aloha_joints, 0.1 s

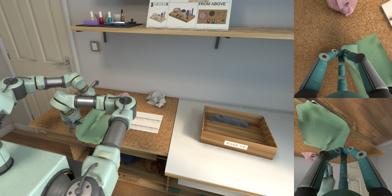R joints 98 0 -84 105 -144 106 159, 464 143 112, 44 23 -87, -10 97 20, 0, tips 0 -7 147, 6 5 147, -5 6 147. L joints 108 27 -109 77 -112 70 -54, 700 157 113, 50 -9 -86, 2 -99 12, 0, tips 0 5 148, 6 -7 147, -5 -9 148. Torso joints 217. Base. Camera -141 -421 666, 85 22 -47, 25 -97 1
[1.890, 0.475, -1.899, 1.346, -1.947, 1.227, -0.934, 0.00, 0.000, 0.005, 0.148, 0.006, -0.007, 0.147, -0.005, -0.009, 0.148, 1.712, 0.001, -1.468, 1.835, -2.509, 1.850, 2.770, 0.00, 0.000, -0.007, 0.147, 0.006, 0.005, 0.147, -0.005, 0.006, 0.147, 0.217, 0.000, 0.000, 0.000]

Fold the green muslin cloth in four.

[1.876, 0.396, -1.921, 1.329, -1.995, 1.236, -0.863, 0.03, 0.000, -0.010, 0.140, -0.008, 0.004, 0.137, 0.011, 0.006, 0.137, 1.668, 0.090, -1.466, 1.921, -2.522, 1.830, 2.782, 0.02, 0.000, 0.007, 0.140, -0.009, -0.005, 0.136, 0.010, -0.005, 0.137, 0.217, 0.000, 0.000, 0.000]
